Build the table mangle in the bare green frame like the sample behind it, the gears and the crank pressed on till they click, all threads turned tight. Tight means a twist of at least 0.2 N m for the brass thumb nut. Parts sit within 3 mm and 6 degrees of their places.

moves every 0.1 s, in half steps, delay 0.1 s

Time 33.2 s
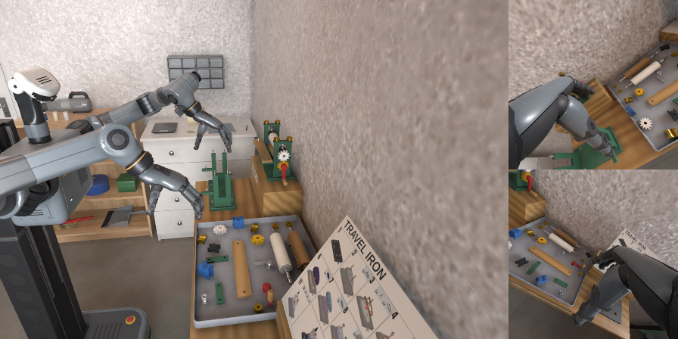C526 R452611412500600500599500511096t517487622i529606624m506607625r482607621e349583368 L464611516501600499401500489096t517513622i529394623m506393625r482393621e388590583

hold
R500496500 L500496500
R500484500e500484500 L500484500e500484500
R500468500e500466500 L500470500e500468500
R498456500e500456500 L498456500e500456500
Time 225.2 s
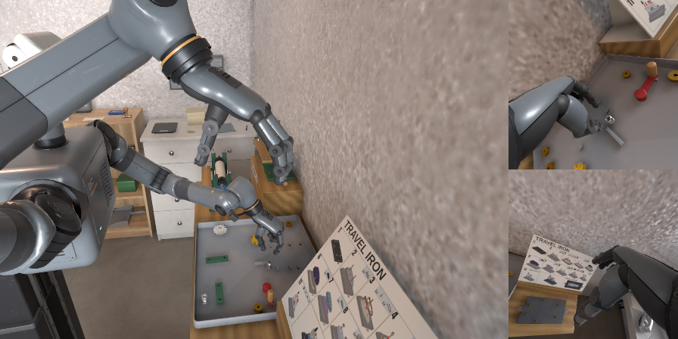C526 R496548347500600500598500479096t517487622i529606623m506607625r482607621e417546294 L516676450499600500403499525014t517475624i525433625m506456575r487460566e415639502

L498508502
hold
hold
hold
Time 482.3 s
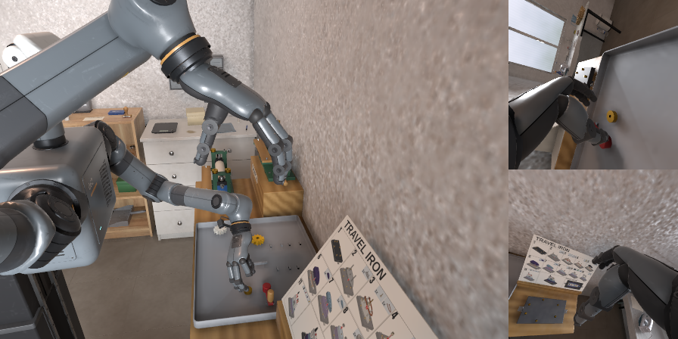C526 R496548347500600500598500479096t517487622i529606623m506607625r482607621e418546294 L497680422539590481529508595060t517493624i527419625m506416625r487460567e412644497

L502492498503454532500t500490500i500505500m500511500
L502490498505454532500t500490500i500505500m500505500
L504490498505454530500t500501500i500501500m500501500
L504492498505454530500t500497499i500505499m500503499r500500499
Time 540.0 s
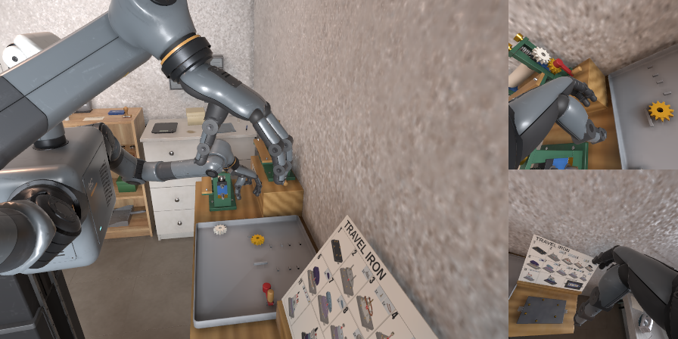C526 R496548347500600500598500479096t517487622i529606623m506607625r482607621e418546294 L497661510500600500412500452058t516490623i527416625m506416625r487460567e389637515

L530552411498528500500
L530552413498526500500
L527554423500524500500
L523556437500520500500
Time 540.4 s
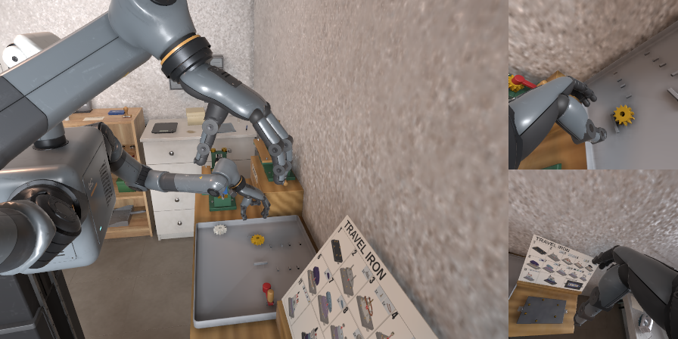C526 R496548347500600500598500479096t517487622i529606623m506607625r482607621e418546294 L503673491499600500404499471058t516490623i527416625m506416625r487460567e394641510

L512548460498512498500
L505534484
L500518498
L498508502500500500500
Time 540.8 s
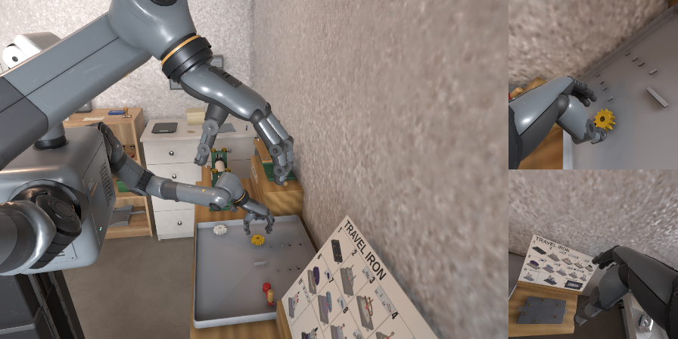C526 R496548347500600500598500479096t517487622i529606623m506607625r482607621e418546294 L506682484500600500402500478058t516490623i527416625m506416625r487460567e396644506

hold
hold
hold
L500508500
L498518500
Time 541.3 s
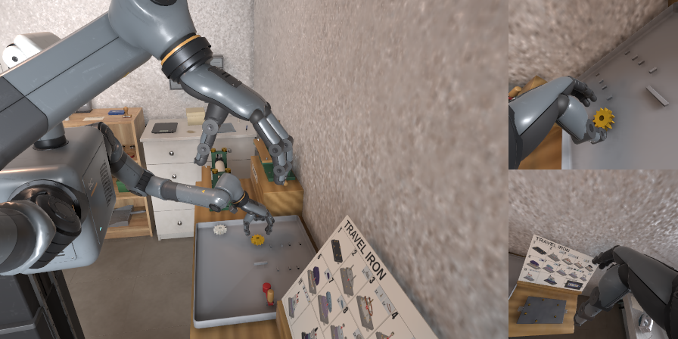C526 R496548347500600500598500479096t517487622i529606623m506607625r482607621e418546294 L506682484500600500402500478058t516490623i527416625m506416625r487460567e396644506

L498528500
L498532500
L500528500e498502500
L500522500
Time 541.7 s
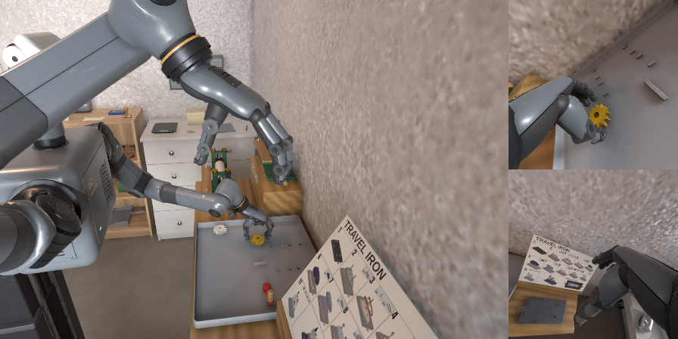C526 R496548347500600500598500479096t517487622i529606623m506607625r482607621e418546294 L506688484500600500402500478058t516490623i527416625m506416625r487460567e395645505

hold
hold
L500500500
Lt500493500i499506500m500506500
Lt500488500i499511500m500511500
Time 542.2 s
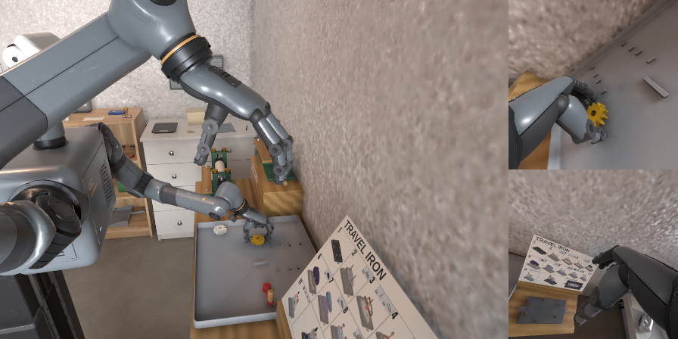C526 R496548347500600500598500479096t517487622i529606623m506607625r482607621e417546295 L506690484500600500402500478058t516490623i527416625m506416625r487460567e395645505

Lt500487500i499512500m500512500
Lt500489500i499511500m500511500
Lt501493499i500503499m500503498
Lt503474494i499510498m500510496r500500497
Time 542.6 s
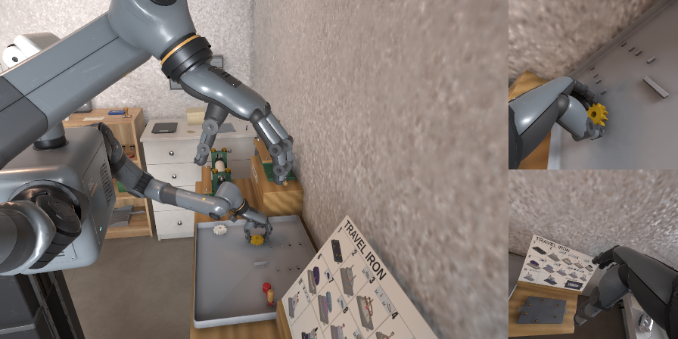C526 R496548347500600500598500479096t517487622i529606623m506607625r482607621e417546295 L506690484500600500402500478042t516484624i526425625m506426626r487460567e395645505

Lt505458485i499518495m500517493
Lt505456483i498522494m500520492r500500497
Lt506456482i498526493m500522492r500500497
Li498528492r500500497
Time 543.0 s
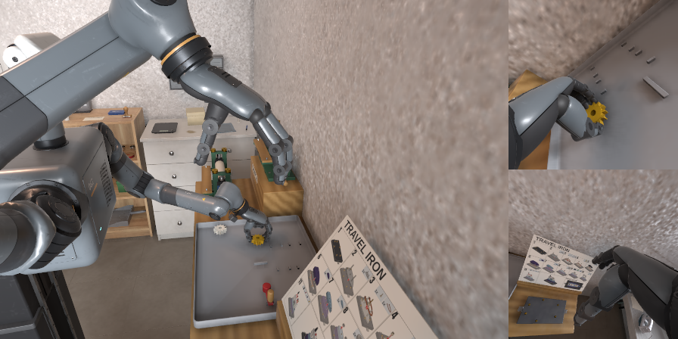C526 R496548347500600500598500479096t517487622i529606623m506607625r482607621e417546295 L506690484500600500402500478037t515478623i526423625m506428623r487460564e395645505

Lr500500497
Lr500500497
hold
L500492500m500519493r500499497
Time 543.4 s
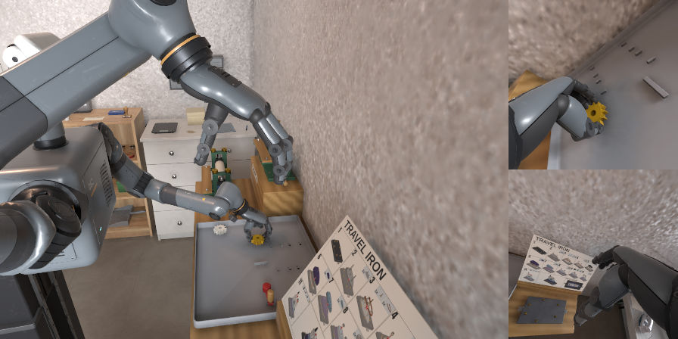C526 R496548347500600500598500479096t517487622i529606623m506607625r482607621e417546295 L506690484500600500402500478036t515478623i526423625m506428624r487460560e395645505

L500480500
L498466502504500500500
L492458506510502502500t508458482r500499499
L483464513522502503500
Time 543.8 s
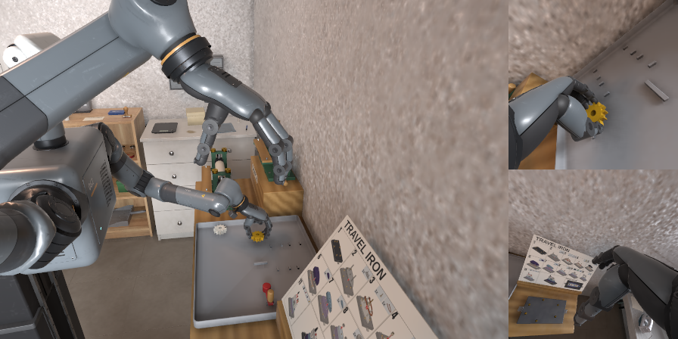C526 R496548347500600500598500479096t517487622i529606623m506607625r482607621e417546295 L505685484499600502402500478036t515478623i526423625m506428624r487459557e395644506

L475480521536504506500
L469494525544506506500
L467496529550508508500
L465496530552508508500
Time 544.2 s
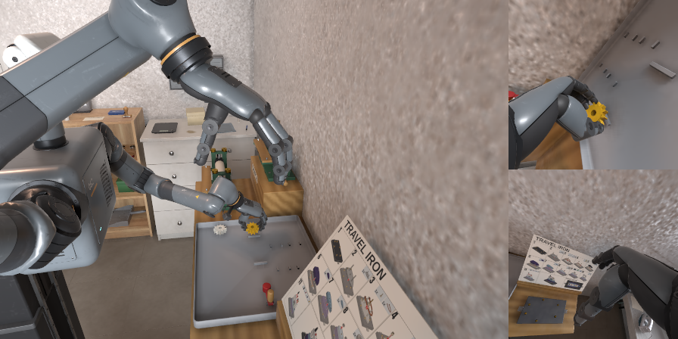C526 R496548347500600500598500479096t517487622i529606623m506607625r482607621e417546295 L500681490496596529402502482036t516478623i526423625m506429624r487458557e395642509

L465496530552508508500
L465498530550508508500e499484518
L465498530550508510500t507459483m500518494r500499500e501482518
L465500532547508516500
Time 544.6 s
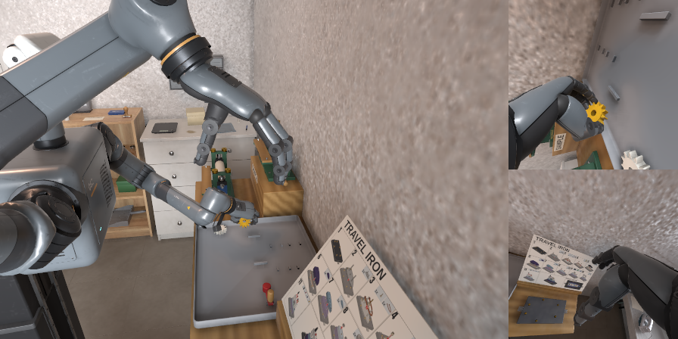C526 R496548347500600500598500479096t517487622i529606623m506607625r482607621e417546295 L492680497494578563401501489036t516478623i526423625m506429624r487458557e394639512

L464500534545508522500
L464500534543508528500
L467498533541508532500t505460484i498527493m500517494
L466498535539508534500
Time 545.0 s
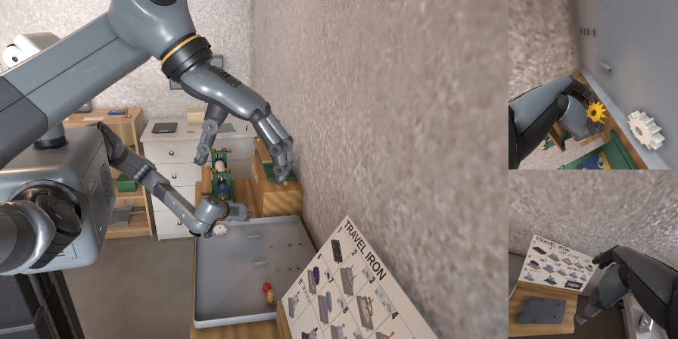C526 R496548347500600500598500479096t517487622i529606623m506607625r482607621e418546295 L484678505488551585401487493036t517479623i526423625m506429624r486457557e395636515

L464500536539506534500
L464500536539506534500
L464500534536506536500t506461485i498526493m500516494
L468500537533506533500e501480516
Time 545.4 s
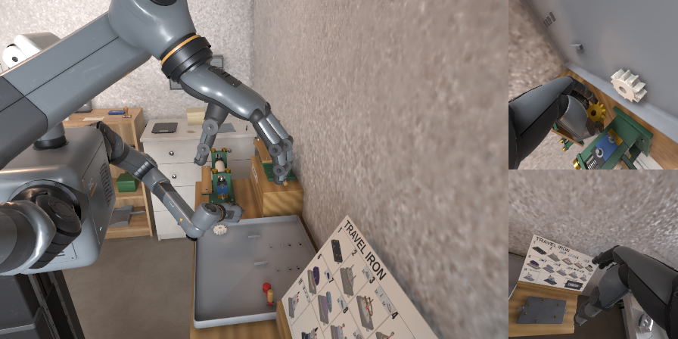C526 R496548347500600500598500479096t517487622i529606623m506607625r482607621e418546295 L476677514483521596407464492036t516479623i526423625m506429624r486457557e395633517

L472500543527506527500
L478500543519504517500
L486500535510500508500
L493500524
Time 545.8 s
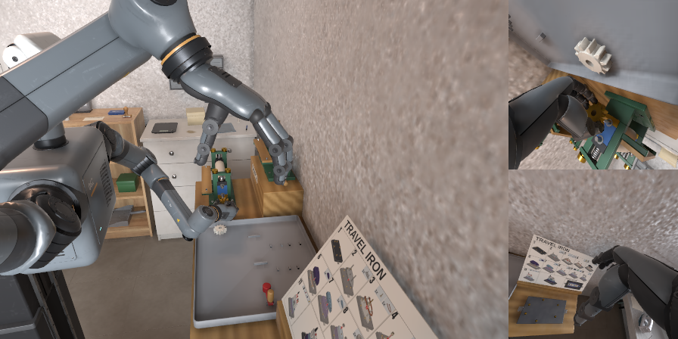C526 R496548347500600500598500479096t517487622i529606623m506607625r482607621e418546294 L471677522485500599414451487036t517479623i526423625m506429624r486457557e394629521

L497500512500500500500
hold
hold
hold
hold
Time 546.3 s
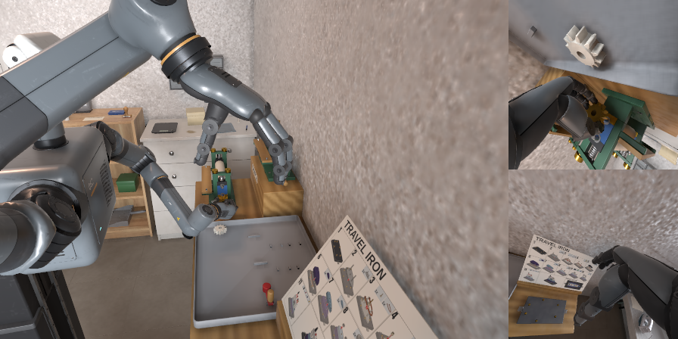C526 R496548347500600500598500479096t517487622i529606623m506607625r482607621e418546294 L470676525485500599414450487036t517479623i526423625m506429624r486457557e393628522

L500500502498500498500
L500498504498498496500
L500498506498498496500
L498500508
L498500510498500498500
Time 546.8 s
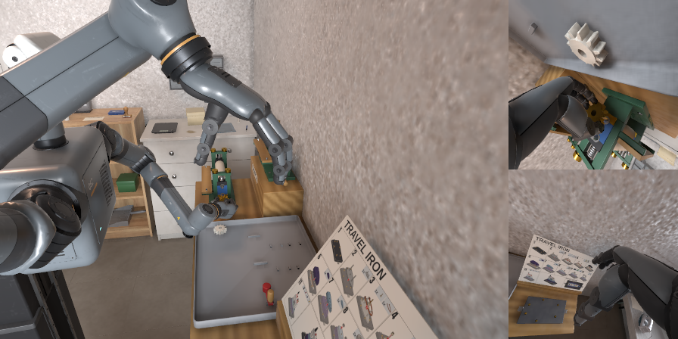C526 R496548347500600500598500479096t517487622i529606623m506607625r482607621e418546294 L470676525484502599413452487036t517479623i526423625m506429624r486457557e393628522

L497498512
L499498512
L499500512
L497500512
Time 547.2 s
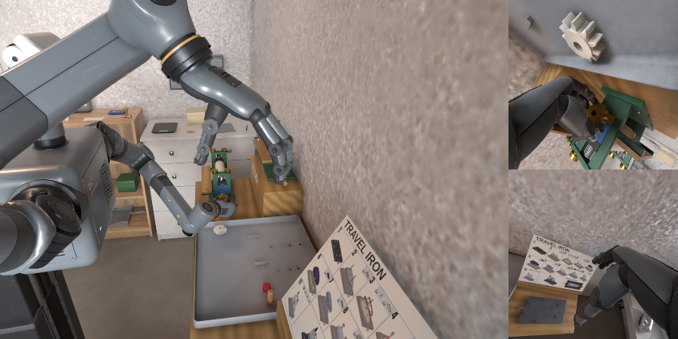C526 R496548347500600500598500479096t517487622i529606623m506607625r482607621e418546294 L470676528484503599413453487036t517479623i526423625m506429624r486457557e391626523

L497500512
L497500512
L497500512
L498500510
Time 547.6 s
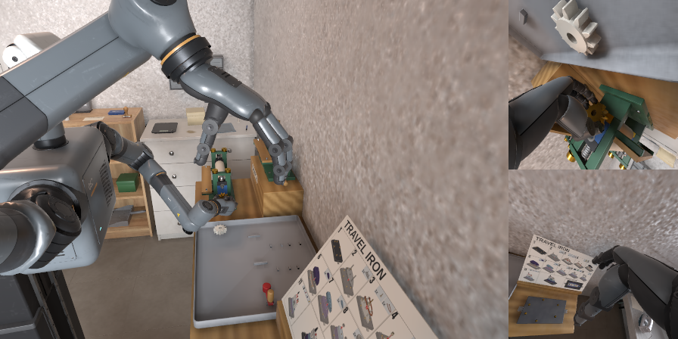C526 R496548347500600500598500479096t517487622i529606623m506607625r482607621e418546294 L470676530484502599413453487036t517479623i526423625m506429624r486457557e391625524

L498500510
L497500512
L497500512
Lt504461485m500516495
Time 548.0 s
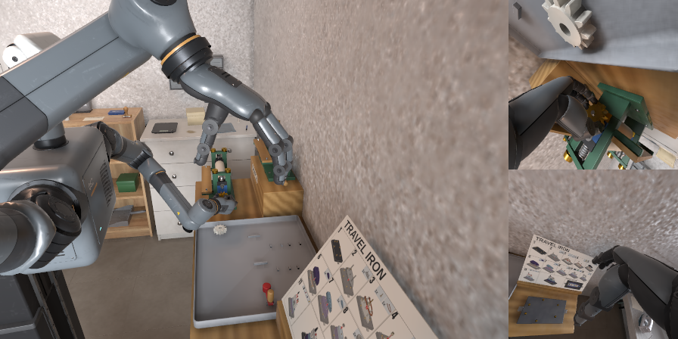C526 R496548347500600500598500479096t517487622i529606623m506607625r482607621e418546294 L469676533484502599413453487036t517479623i526423625m506429624r486457557e390624525

L500500502
hold
hold
Lt506462486
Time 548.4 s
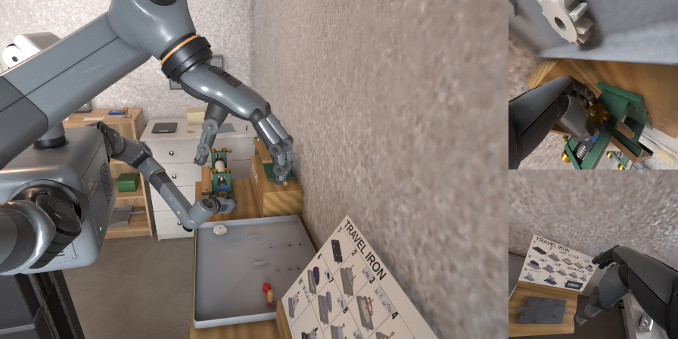C526 R496548347500600500598500479096t517487622i529606623m506607625r482607621e418546294 L469676534484502599413453487036t515478623i526423625m506428625r486457557e389624525

hold
L500500502t507463486i498525493m500516494
L500500504
L498500506
L498500508
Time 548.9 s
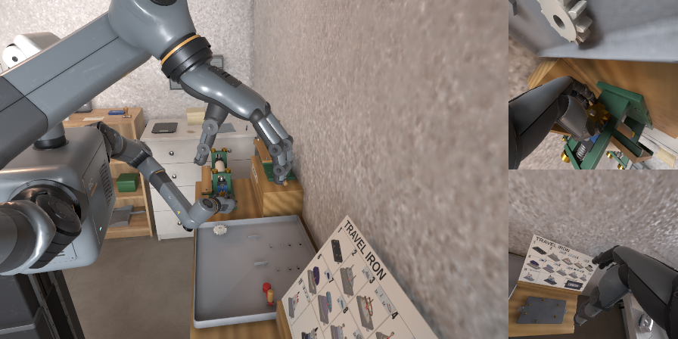C526 R496548347500600500598500479096t517487622i529606623m506607625r482607621e418546294 L469676534484502599413453487037t516479623i526423625m506428624r486457557e389624525

L498500508
L498500510t506461485i498526493m500516495
L497500514
L497500518
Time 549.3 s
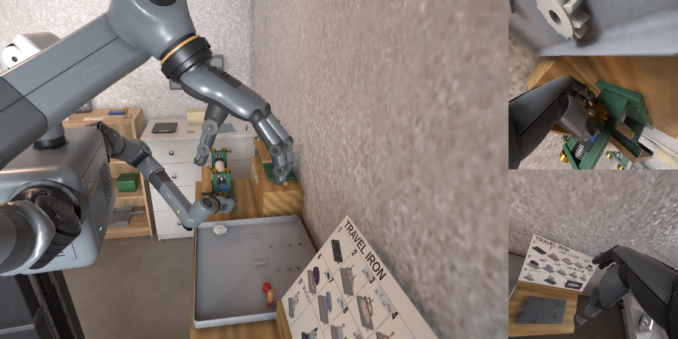C526 R496548346500600500598500479096t517487622i529606623m506607625r482607621e418546294 L469676535484503599413453487036t516479623i526423625m506429624r486457557e389623526

L497500522
L495500526
R500498508 L495500530
R500498510 L492500534t505461485i498524494m500518493
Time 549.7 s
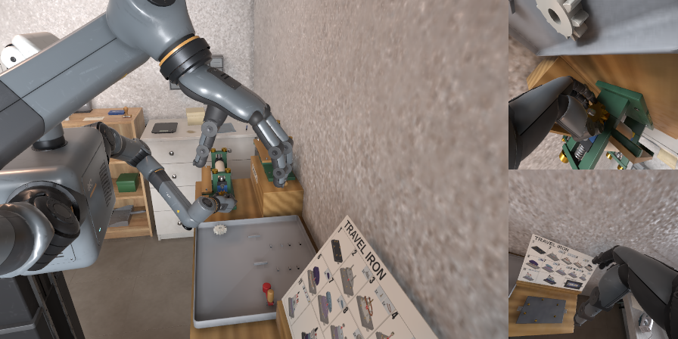C526 R496548345500600500598500479096t517487622i529606623m506607625r482607621e417546294 L469676535485503599413453488036t516478623i526423625m506429624r486457557e388623526

R499498512 L492500538t505460484i498525494m500519493
L492500542
L490500546t506458482i498526493m500519492
L490500550t506457482e495478512
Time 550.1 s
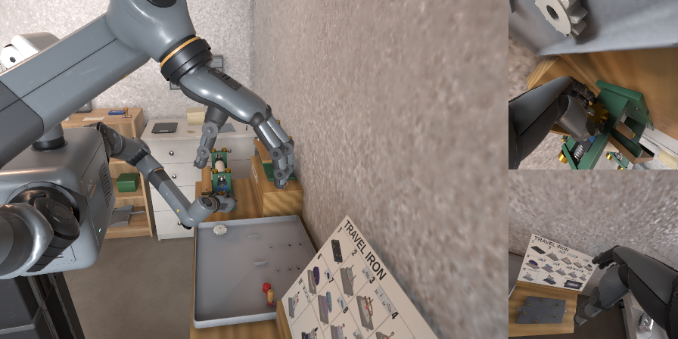C526 R496549345500600500598500479096t517487622i529606623m506607625r482607621e417546295 L469676536485503599413453489036t516478623i526423625m506429623r486457557e388622526

L490500552i498527493
L498502506500498500500t506455480m500520493 B500500500
hold
hold
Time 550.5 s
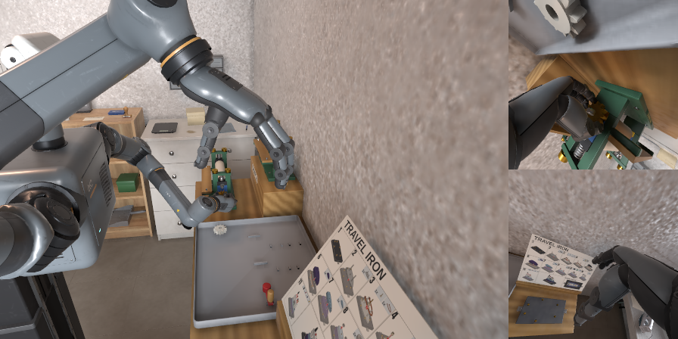C526 R496548346500600500598500479096t517487622i529606623m506607625r482607621e417546295 L469676536485503599413453488036t515478623i526424625m506429623r486457557e388621527

hold
R500500496 L498502510
hold
L498500506502498500500t507458482i498526493m500519493
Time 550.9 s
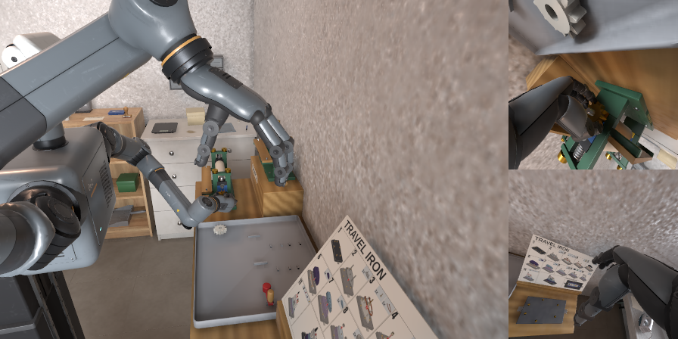C526 R496548346500600500598500479096t517487622i529606623m506607625r482607621e417546295 L469676536485503599413453488036t515478623i526424625m506429623r486457557e388622527

R498498506 L500500500504498500500t507459484i498525494m500518494
L500500494
L501498488502496502500t506460485i498524494
L501498486
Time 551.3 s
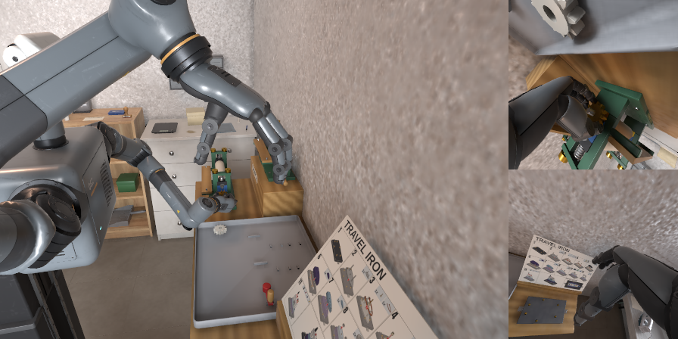C526 R496548347500600500598500479096t517487622i529606623m506607625r482607621e417546295 L469676536484502599413453487036t515479623i526424625m506429623r486457557e389623526

Lt506462485i498523494m500517494
L500498492t506462486m500516495
hold
Lt505463486
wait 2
L500498498500500500500
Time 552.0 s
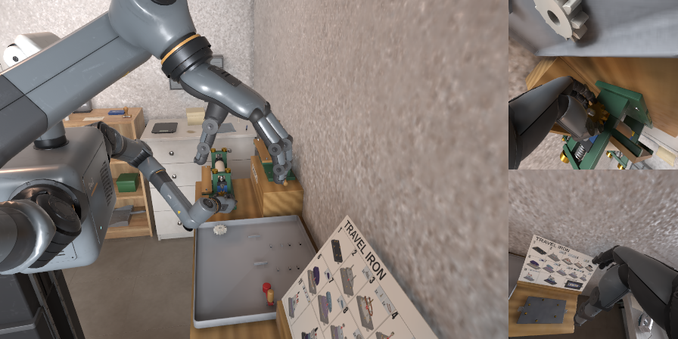C526 R496548347500600499598500479096t517487622i529606623m506607625r482607621e417546295 L469676535483502599413452486036t515479623i526424625m506430623r486457557e390623526

hold
Li498522495m500515495
hold
L500500500500500500500
hold
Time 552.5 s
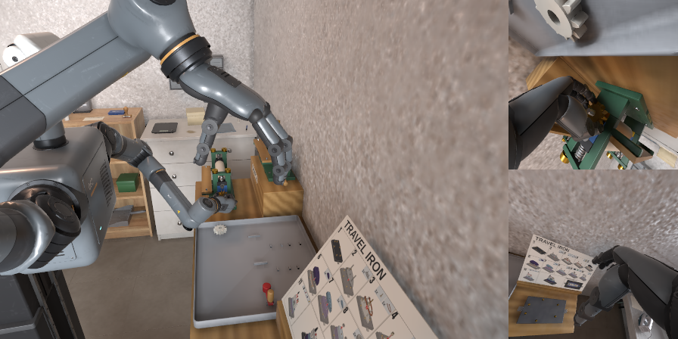C526 R496548347500600500598500479096t517487622i529606623m506607625r482607621e417546294 L469676535484502599413452487036t515479623i526424625m506430623r486457557e389623526

hold
hold
Lt503473493i499516497m500511497
Lt501492499i500505500m500503500
Lt500501500i500499500m500499500
